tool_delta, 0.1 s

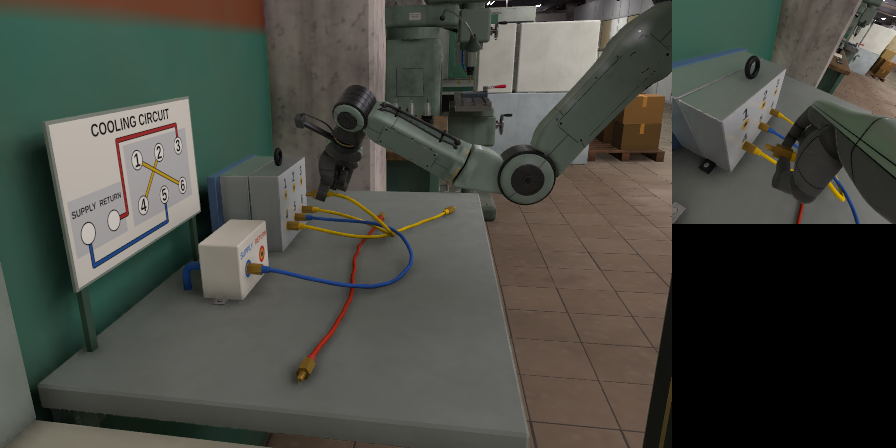R -43 315 1189, -32 95 3, 13 1 99, 4, tips 21 37 129, 24 67 131, 8 54 76, -14 52 67. Base. Camera 1277, -1 30 95, 100 3 0

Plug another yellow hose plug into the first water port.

R518518508497499506496t503518491i504480487m500500500r500499500 B500500500
